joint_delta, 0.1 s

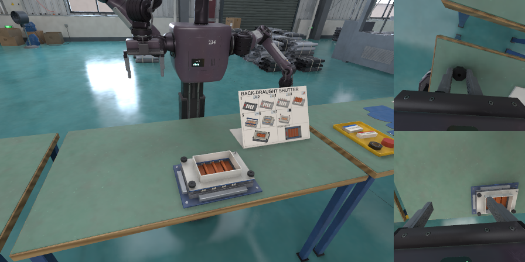R joints 5 137 23 125 -77 52 139, 344 -293 1213, 0 0 -100, 0 100 0, 110. L joints 82 134 -124 102 -51 -2 -24, 50 585 816, 0 0 -100, 98 18 0, 26. Torso joints 766. Base. Camera 1129 -311 1449, -81 23 -54, 26 97 3

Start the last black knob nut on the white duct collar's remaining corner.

L499497505501496501504474 B500500500
